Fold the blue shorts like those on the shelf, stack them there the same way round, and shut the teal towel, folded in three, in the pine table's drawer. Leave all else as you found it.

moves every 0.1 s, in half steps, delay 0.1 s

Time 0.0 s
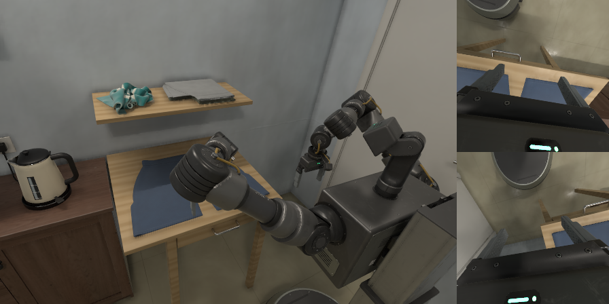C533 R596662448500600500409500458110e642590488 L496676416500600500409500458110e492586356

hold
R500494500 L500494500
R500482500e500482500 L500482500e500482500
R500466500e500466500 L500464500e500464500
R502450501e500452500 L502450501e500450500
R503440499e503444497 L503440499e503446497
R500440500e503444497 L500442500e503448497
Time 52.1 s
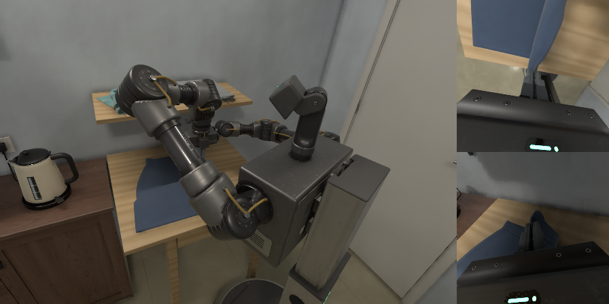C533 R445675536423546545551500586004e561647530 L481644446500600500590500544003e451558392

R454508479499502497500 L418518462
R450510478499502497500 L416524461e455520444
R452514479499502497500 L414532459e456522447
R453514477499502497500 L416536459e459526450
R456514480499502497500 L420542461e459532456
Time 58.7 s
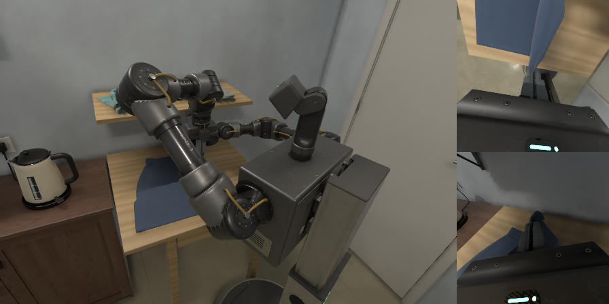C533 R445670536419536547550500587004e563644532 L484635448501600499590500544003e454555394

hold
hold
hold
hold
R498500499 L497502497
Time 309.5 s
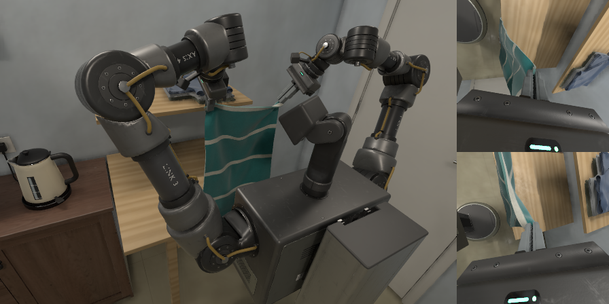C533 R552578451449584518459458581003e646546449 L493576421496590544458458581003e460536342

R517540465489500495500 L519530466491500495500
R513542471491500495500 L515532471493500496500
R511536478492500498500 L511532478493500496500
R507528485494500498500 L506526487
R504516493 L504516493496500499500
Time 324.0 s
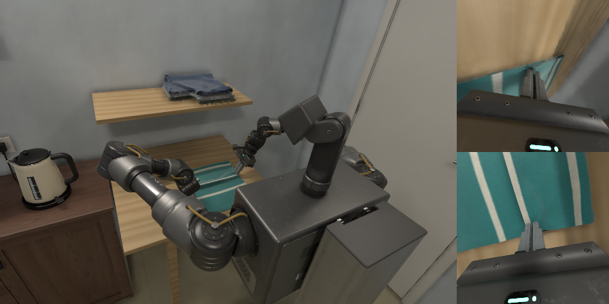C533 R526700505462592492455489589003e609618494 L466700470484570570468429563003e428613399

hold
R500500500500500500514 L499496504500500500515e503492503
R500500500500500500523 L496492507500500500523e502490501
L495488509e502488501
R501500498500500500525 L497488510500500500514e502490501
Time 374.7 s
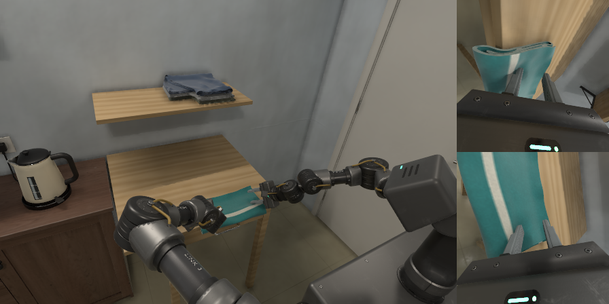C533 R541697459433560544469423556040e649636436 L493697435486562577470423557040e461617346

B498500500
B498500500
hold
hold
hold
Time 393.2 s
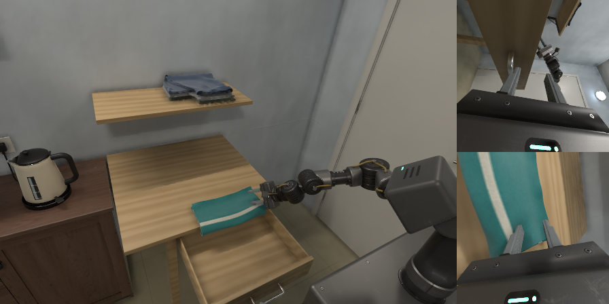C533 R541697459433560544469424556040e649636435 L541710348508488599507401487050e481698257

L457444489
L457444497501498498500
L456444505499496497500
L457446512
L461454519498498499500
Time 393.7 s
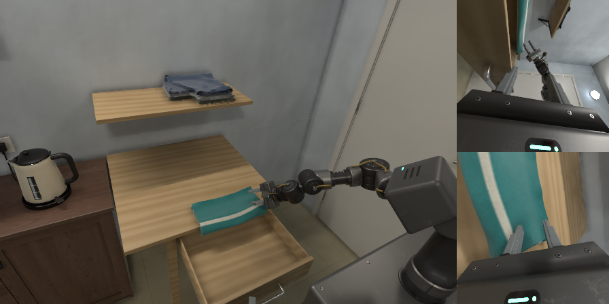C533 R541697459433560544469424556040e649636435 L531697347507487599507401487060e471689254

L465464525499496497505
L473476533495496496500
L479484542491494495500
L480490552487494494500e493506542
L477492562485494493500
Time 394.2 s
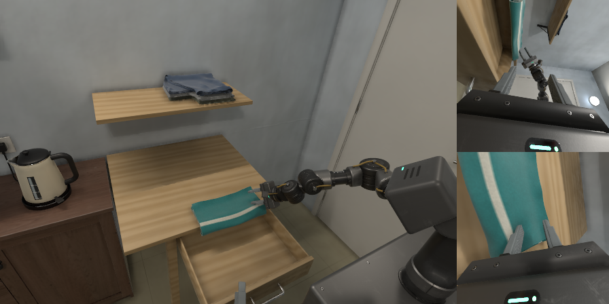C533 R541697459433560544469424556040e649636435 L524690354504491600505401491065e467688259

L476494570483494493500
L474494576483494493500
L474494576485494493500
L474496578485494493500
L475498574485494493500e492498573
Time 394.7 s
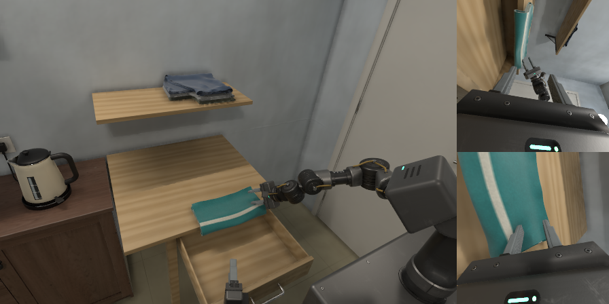C533 R541697459433560544469424556040e649636435 L517688371499503600499400503065e465689273

L478498571485492493500e492496573
L482498564485492493500e496496568
L486500558485492495500
L487506555485492495500
L490510553484492497500
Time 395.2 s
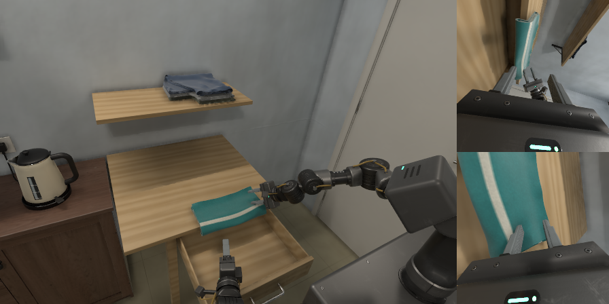C533 R541697459433560544469424556040e649636435 L512688386493515599493401514065e464688289

L492514552485492495500
L495516551485492495500
L497520549485492495500
L498524547484492497500e512494556
L500528546484492497500e513494554
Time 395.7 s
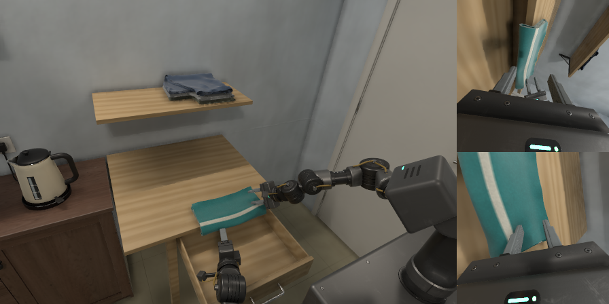C533 R541697459433560544469424556040e649636435 L510692399488527595487404526065e466687302

L503530545485492495500e512492550
L504530541487492496500e514494544
L504528535487492496500e511494539
L504524526489494496500e512496529
L504518520492496498500e508496521
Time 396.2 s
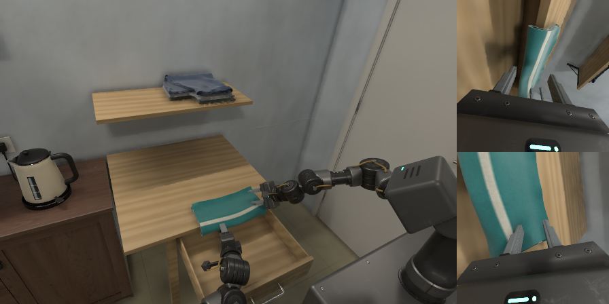C533 R541697459433560544469424556040e649636435 L511699409483538591482408535065e469686312

L503512511496498499500
hold
hold
hold
R500494500500500500510 L500502500500500500505
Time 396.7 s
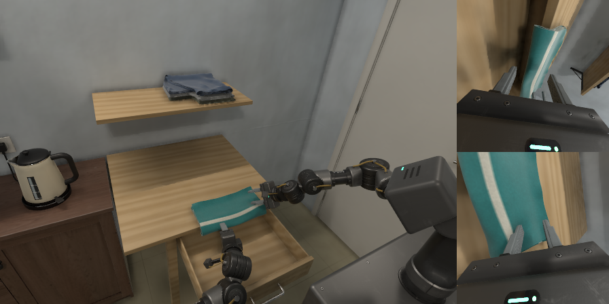C533 R541697459433560544469424556040e649636435 L511701411482541589481409537065e469686313

R500484500502502501500 L501506503
R501472498 L500510506
R502468494501502503500 L500512508
R502466492501504503500 L497514510
R506472487501504503520 L497516510498500499500
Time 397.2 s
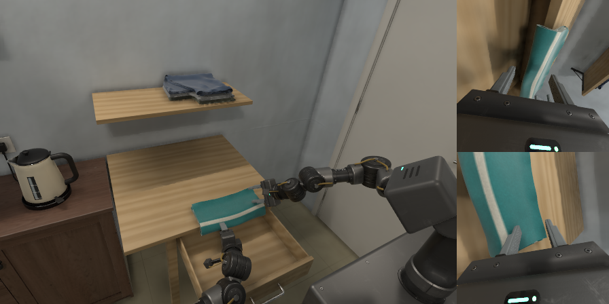C533 R541691458433559546470423556050e650633435 L511703412481541589481409537070e469686313

R510482476504504501500 L496516511
R516494461504504499500 L494514513
R522504442507506498500 L495510515
R526506429507506498500 L493508515
R528508423 L495506517
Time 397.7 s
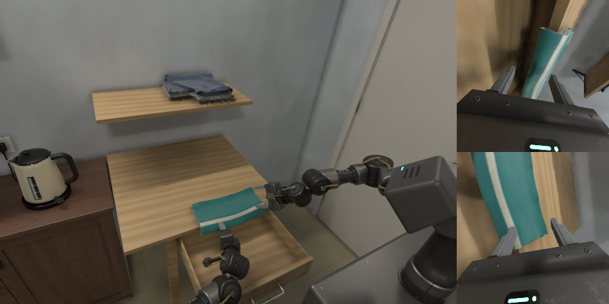C533 R546690448435557551472420554070e651633435 L510706415481541589480410538070e468685314

R524508428504504499500 L493504517
R517510451504504499500 L492502519
R507512471504504499500 L492502520
R504516489504504499500 L488502524
R502522494 L490500524
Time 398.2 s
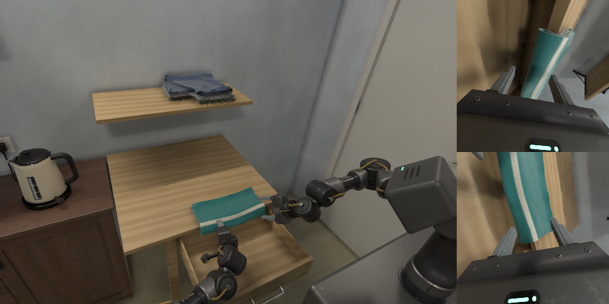C533 R550692437437555555474419552070e649636435 L507707420481541589480410538070e468684315

R501528498503502499500 L488500526
R498532499503502499500e497520497 L489500528e496486513
R497538497503502499500 L487500529
R499540497502502501500 L487500529
R501540498502502501500 L485500527
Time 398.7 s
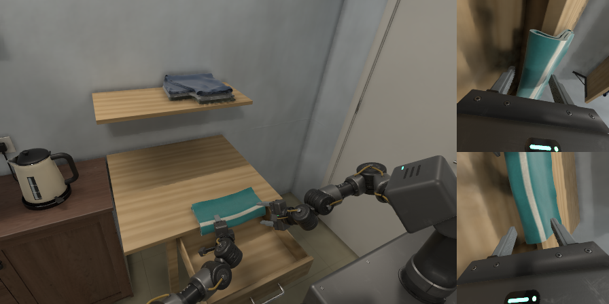C533 R549700436439555557474418551070e649642434 L504707427482541589480410538070e467681318

R502538501504502501500 L486500525
R498530499 L490500520
R498524499 L491500516
R500512500
L499500504499500502500
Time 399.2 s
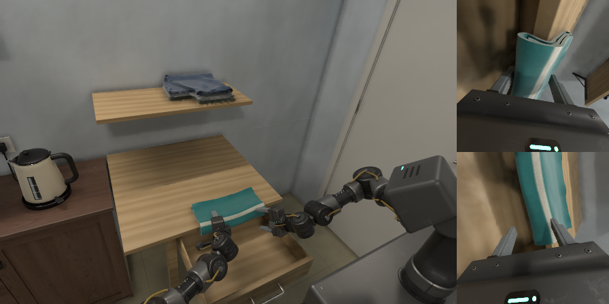C533 R549707436439553558475417550070e648646433 L501707431482542589480410538070e467681319

R501500498
hold
hold
hold
R496502505503500499504 L498500499503500499500
R494502513 L498498499
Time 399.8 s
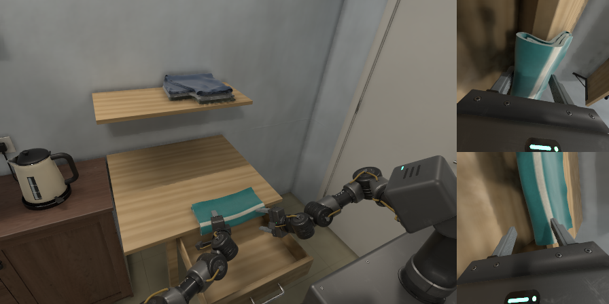C533 R549707436439553559475417549074e648646433 L502707432481541589481409538070e467680320

R490504520504502501500e480486504
R487504527506502502500e467474506
R484504533510502503500
R482502538510502503500
R482502538508502502500
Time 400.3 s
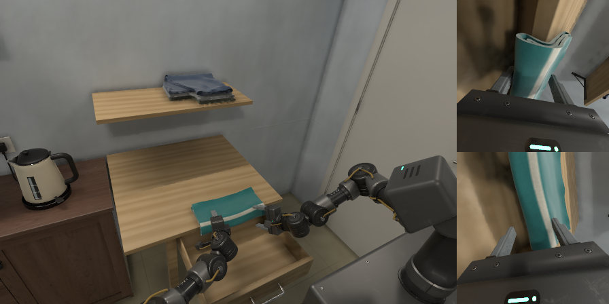C533 R546708443439549562477414545074e642642434 L501707431481541589481409537070e467681319

R482500538508502502500
R482500536506502502500
R486498533506502502500
R490498526504502501500
R493498517504502501488 L501500498500500500490
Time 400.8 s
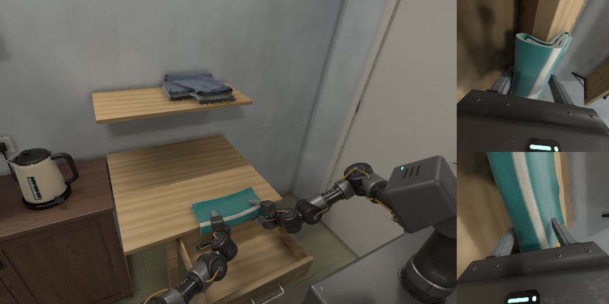C533 R542708451439545566479411541074e638642434 L501707431481541589481409537070e467681319

R497496501 L504498495
R503492490502500501477 L505494491500500500480
R509486484 L506490487
R510486482500500500490 L507488483500500500490
R507486483500500500490 L507488485
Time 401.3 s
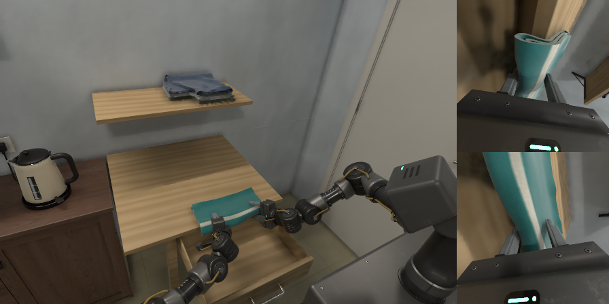C533 R543706450439544566479411540049e639641434 L502706429482541589481409537040e467681318

R504486487500500500484 L506488487500500500493
R505488491 L504490489
R505488491500500500490 L505490491500500500490
R504490493 L504490495
R503490497500500500490 L501490496500500500490
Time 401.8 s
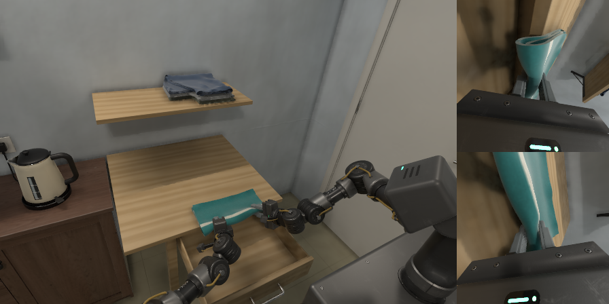C533 R544703447439544566479411540024e640640434 L504703427482541589481409537023e466680318

R501492498 L501490498500500500490
R500492500 L500492500
L500494500
hold
L500498500500500500508
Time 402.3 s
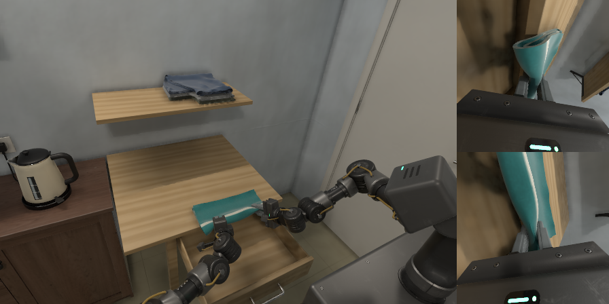C533 R544702447439544566479411540018e640639434 L504702427482541589480409537017e466680318

R500500500500500500490 L500500500500500500490
R500498500 L500498500
hold
R500498500500500500492 L500498500500500500493
R500498500500500500492 L500500500500500500493
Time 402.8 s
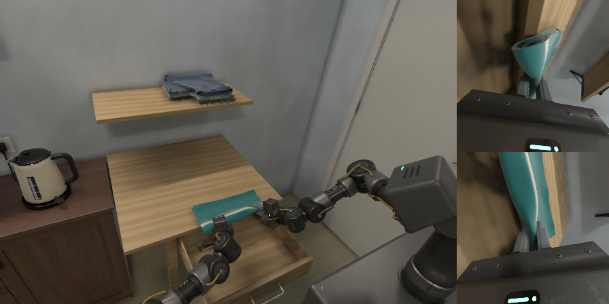C533 R544702447439544566479411540015e640639434 L504702427481541589481409537014e466680318

R500498500500500500492 L500500500500500500493
R500500500500500500492
hold
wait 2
R501494498498500499500 L501494498496500499500
R499488497496500499500 L501488498495502496500
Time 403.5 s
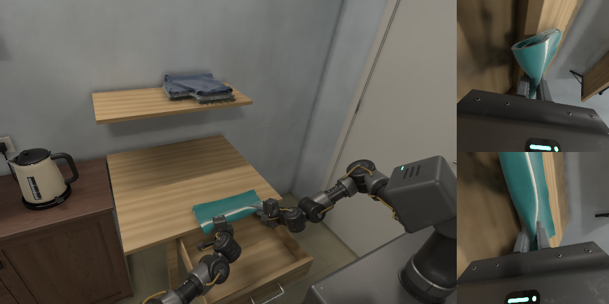C533 R544702447439544566479411540015e641639434 L504701427482541589480409537014e466680318

R499482497493500496500 L502482501493502496500
R499478497491502495500 L500478500491500495500
R500472500491502495500 L499472497489500496500
R500470500489502495500 L499470497487500496500
R499470497489500495500 L501470498487500494500e517508518
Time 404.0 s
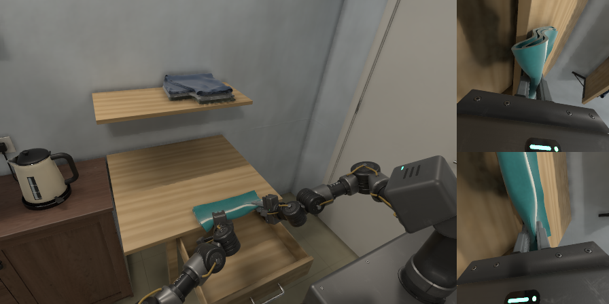C533 R543696447441550563476414546014e644641434 L503696427484548586478413544014e465679318

R499470497489502495500 L501472498487500494500
R499472497490502493493e479496502 L501472498487500494500
R499474497490502493493e475494501 L499476496485500493500
R499476497488500492493 L499478496485500493500
R501478498488502492500 L499480497485500495500e523476560
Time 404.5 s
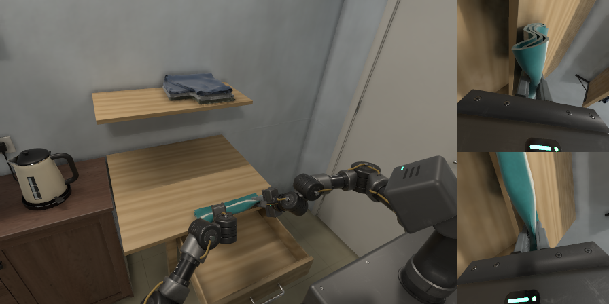C533 R543689446444558559473420553013e640639434 L503689426487557581473419552014e473681327

R499480497488502492500 L503480499487502496500e489436557
R499482496490502493500 L499482497485500495500e458402554
R499484496489502495500 L495486494485500495500e451392543
R500484494489502495500 L495488494485500495500e461404532
R500488494487500494500 L498490493485500493500e472422523
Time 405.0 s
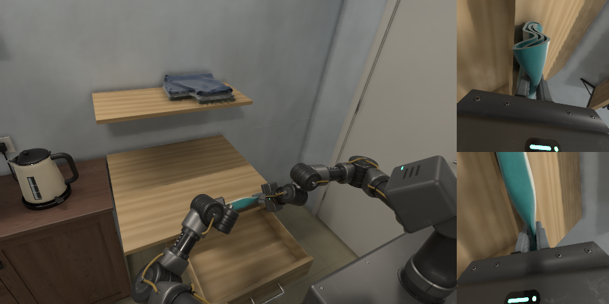C533 R543685445448566555470426560013e635633435 L503685425489565575470426560014e466662338

R499490496490500493500 L498492493485500493500e480432519
R499494496489500495500 L498494493487500494500e483446514
R500494494489500495500e489474501 L498494493487500494500e486448512
R500492492487500494500 L500494492489500495500e487454509
R501492490487500494500e489462501 L500492492489500495500e493452510
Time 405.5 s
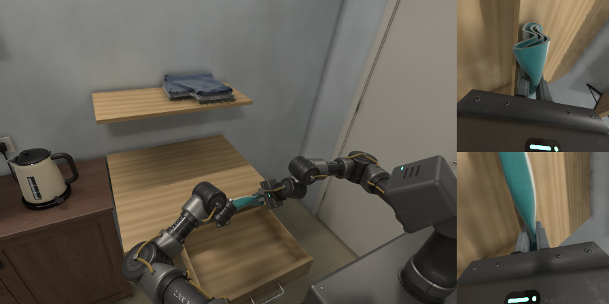C533 R543683444452573549466433566013e632628435 L503683423493572569466433566014e462649341

R501494490489500495500e492466500 L501494490489500496500e491462508
R503496490489500495500e492466500 L501494490489500495500e494462506
R503494490489500495500e492470500 L501496490489500495500e494464505
R504496489489500495500e492470498 L501496490489500495500e496464505
R502496488489500495500e492470498 L502496488487500494500e496468505
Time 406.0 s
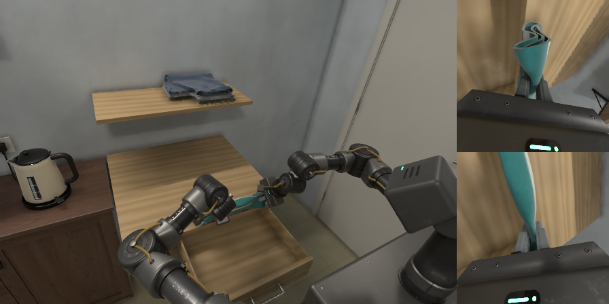C533 R543682442455579543464440572013e630620435 L503682421496578563463440572014e461640342

R502498486489500495500e492472498 L502496486487500494500e495472503
R502496488489500495500e492472498 L502496488489500496500e493472502
R502498488489500495500e494476498 L502498488490500497500e497474503
R502498492491500495500e496484499 L503498490492500498500e497476503
R502500494e498492499 L502500492e492482498
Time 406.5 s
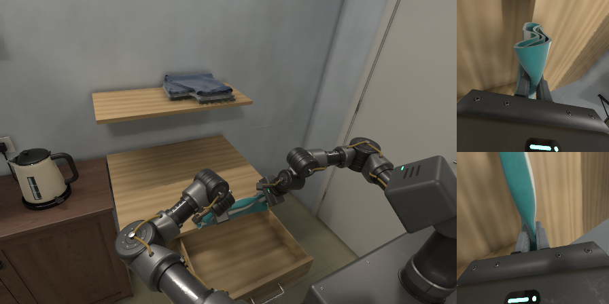C533 R544682439458583536461448576013e629614434 L504682418498583556461448576014e460634343

R501500496496500499500 L501500496497500497500e498484499
Le495496496
hold
hold
hold
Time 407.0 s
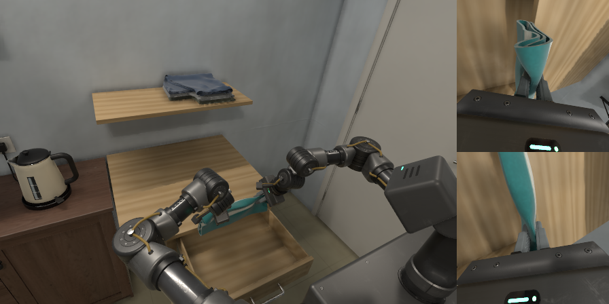C533 R544682438459584535461449577013e629614434 L504682418499583555461449576014e459632342

R501506503 L500506500
R501514503 L499514502e500492500
R499524504 L499524504e495490496
R499530504498500499500 L496530505e494488494
R499534504 L497534503e495494494
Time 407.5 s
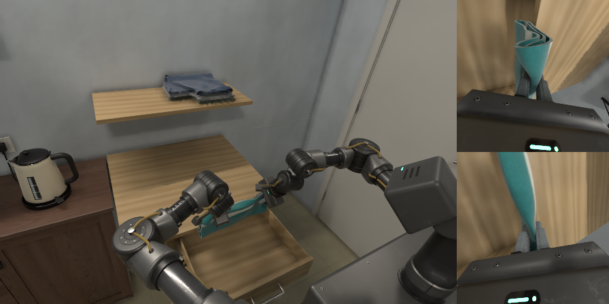C533 R544685439459584535461449577013e629617434 L504686419499583555461449577013e459631342

R499538504 L497538503498500499500e495496496
R499538504498500499500 L497538501e497506497
R499538502 L497536501e501512498
R500536500 L500536500
R500536500 L500534500
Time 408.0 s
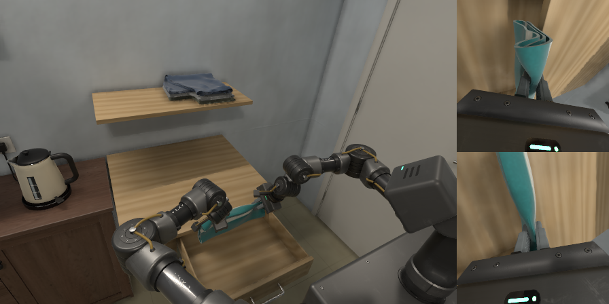C533 R543695440459584535461450577013e629623434 L503695419499584555461450577014e458633341

R502532501498500499500 L500532500498500499500
R503530499 L501530498
R504528493497500497500 L502528492496500499500
R506526487497500497500 L507526485
R508524480494500498500 L508526480496500499500
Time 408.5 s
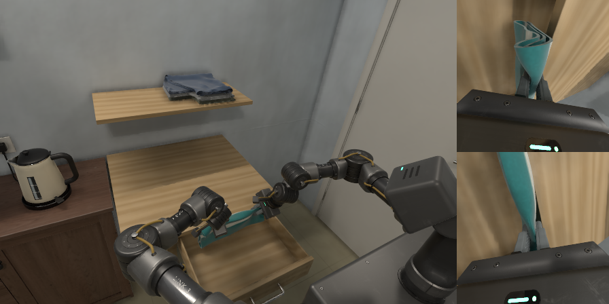C533 R544702439460585534460451578013e628628434 L504702418500585553460451578014e459638341

R512526474 L510526476
R514524475494500498500 L512524474496500499500
R514524475 L512524474494500498500
R512522476495500496500 L512524474
R512524474 L510522474494500498500
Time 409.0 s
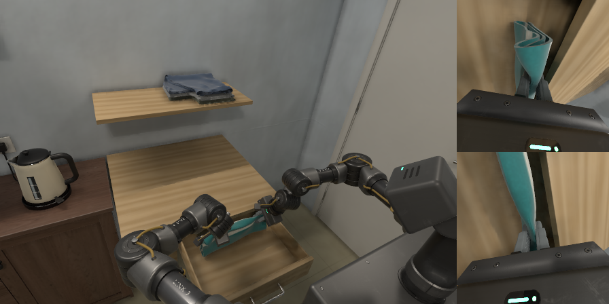C533 R547708433461587531460454579013e629632434 L507708413501586551460454579013e459641339

R512522474495500496500 L510522474
R515522473 L512522474495500496500
R514522475494500498500 L512524474
R512524474494500498500 L512522474495500496500
R512524474494500498500 L512524474
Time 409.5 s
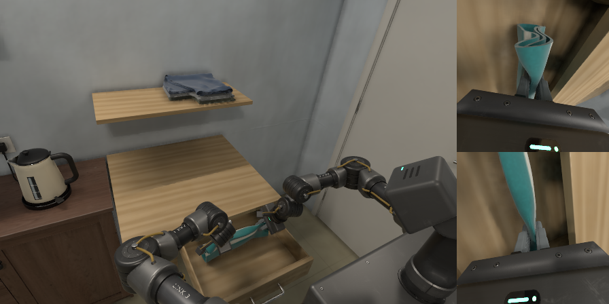C533 R550713427462588528459457581013e630636433 L509713407502588548459457580013e459645338

R512524474 L512524474496500499500
R513526477497500497500 L510526476496500499500
R512526476495500496500 L510524476
R511526478 L510526476496500499500
R512526476496500499500 L510528476496500499500
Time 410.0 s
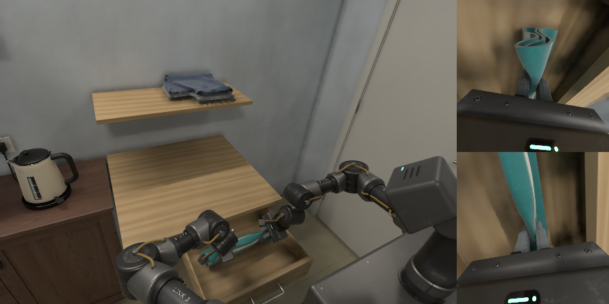C533 R552719422464590526458460582013e630640433 L512719401503589546458459581013e459649336

R512528476496500499500 L509528478496500499500
R511528478 L511528478496502499500
R510526480496500499500 L508526480496500499500
R510524482496500499500 L508522481496500499500
R509520486 L507520485e499506496
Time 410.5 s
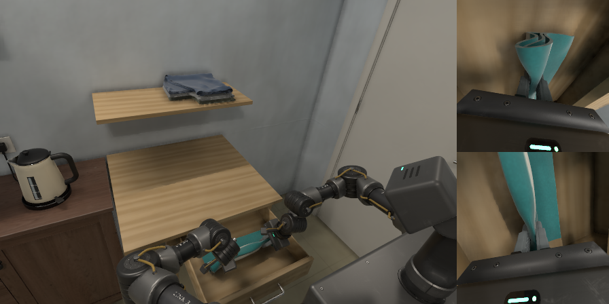C533 R555726417464590524458462582013e630645432 L515726396504590544458462582013e459654335

R505514491497500497500 L505514489
R504508495 L502508494498500499500
hold
hold
hold
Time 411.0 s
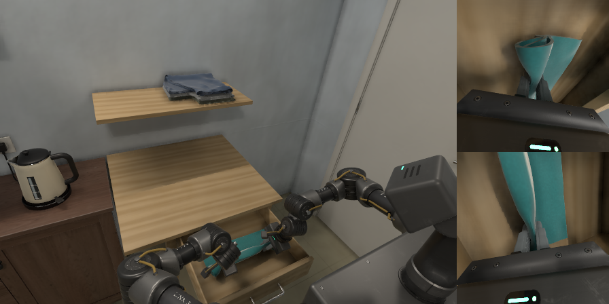C533 R556728416465591523458463583013e630646431 L515728395504590543458462583013e460654334

R501498498499498502514 L501498498501500498515
R501496496501498503525 L501496498501500498525
R501494496 L501494496
R501492496500500500522 L503492497500500500528
R502490494 L504490495
R502490494500500500517 L504490495500500500516
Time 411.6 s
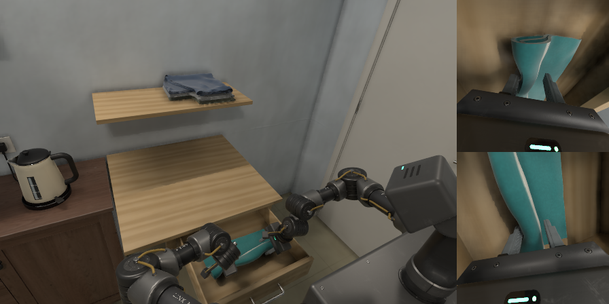C533 R556727415464590523458462582052e631646432 L516727395505590544458462583052e459654334

R502488492 L504488493
R502488492500500500519 L505488491500500500518
R505486491 L505486491
R505486491500500500508 L503484490500500500509
R505484489 L505484491
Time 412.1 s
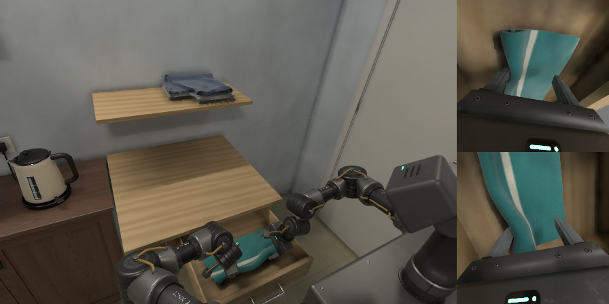C533 R557724413464590523457462582090e630644432 L517724393505590544458462583090e459652335

R504486489 L505484491
R505484489 L505486489
R505484489 L505484489
R505478489 L505480489e499478510
R505476491 L503474490e498466514
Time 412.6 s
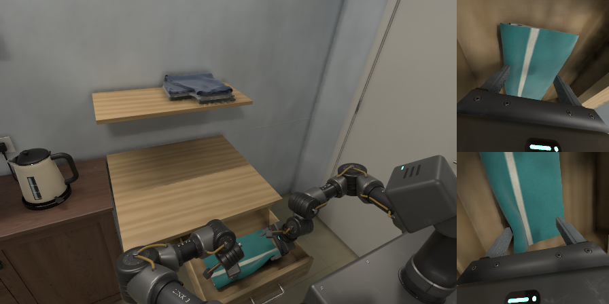C533 R558720411464590523458462582090e629641432 L518720390505590544458462582090e459649336

R503466490e486464504 L505466491e496448520
R505460491e482446505 L505460491e497436522
R502450492e479426506 L504450493e501428523
R504444495e484424503 L502444494e500424521
R501436496e485412502 L501436498e502412520
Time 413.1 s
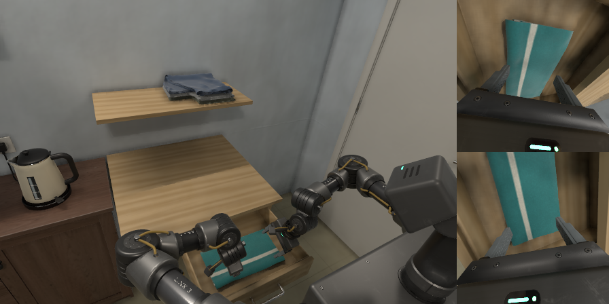C533 R559711409464590523458462582090e625628433 L519710388505590544458462582090e458634341

R503432499e488412498 L501434498e503412516
R500434500e493422496 L501434498e504422508
R500440500e499438496 L501440498e505426504
R500450500e502446494 L499448502e502434501
R500462500e500454494 L500462500e503446499
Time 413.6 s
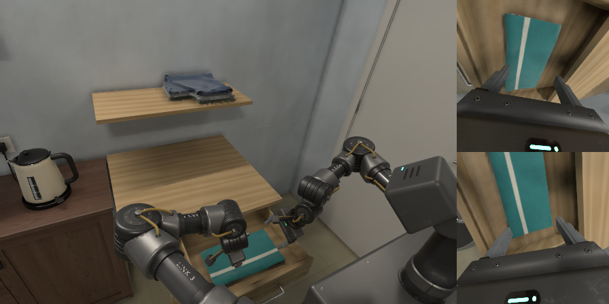C533 R559695409464590524458462582090e624610433 L519695388505590544458462582090e459615343

R500478500 L500478500
hold
hold
hold
hold
